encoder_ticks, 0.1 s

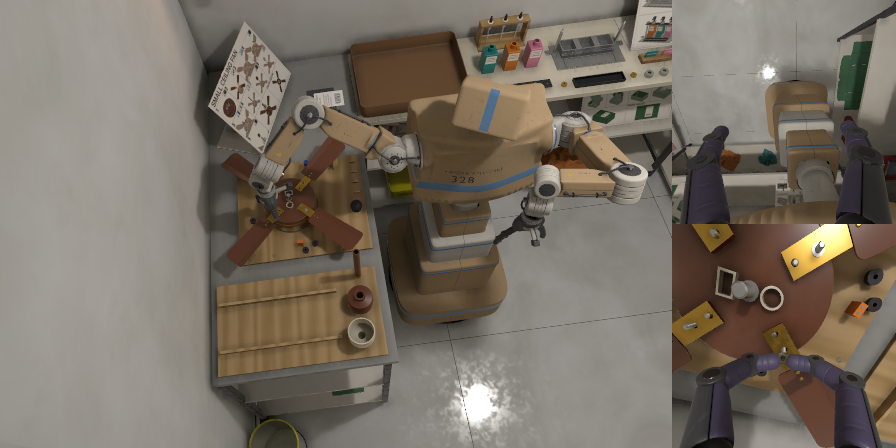R joints 35 131 -78 94 -51 31 54, 41 -693 100, 0 0 -100, 97 26 0, 5, tips 0 -12 130, 0 10 130. L joints 115 9 -88 119 -84 23 -68, 282 92 152, 0 0 -100, 0 -100 0, 126, tips 0 75 146, 0 -74 147. Torso joints 454. Base. Camera 971 -473 1754, -46 -1 -89, 11 99 -7
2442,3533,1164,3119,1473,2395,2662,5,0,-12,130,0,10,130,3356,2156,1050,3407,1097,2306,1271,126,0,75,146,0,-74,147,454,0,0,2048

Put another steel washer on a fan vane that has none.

2445,3532,1161,3121,1474,2392,2664,0,0,-10,128,0,4,127,3356,2155,1050,3406,1097,2306,1271,126,0,75,146,0,-74,147,454,0,0,2048
